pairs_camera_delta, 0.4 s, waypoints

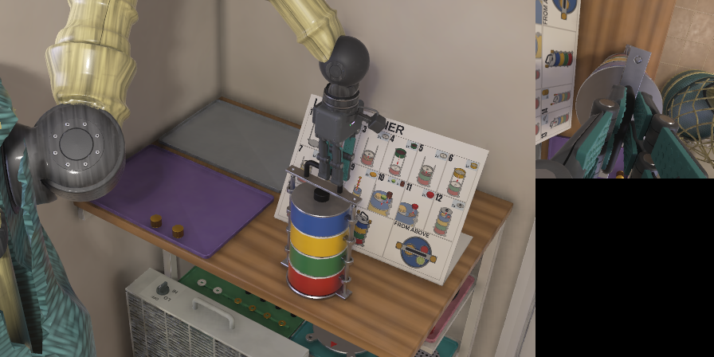R 127 -15 1441, -2 81 59, -63 45 -64, 10. Base. Camera 1985, 2 -81 -59

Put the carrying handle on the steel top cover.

position x=+0 y=+3 z=+3 grip=-10 | base forward=+0 left=+0 turn_left=+0.0
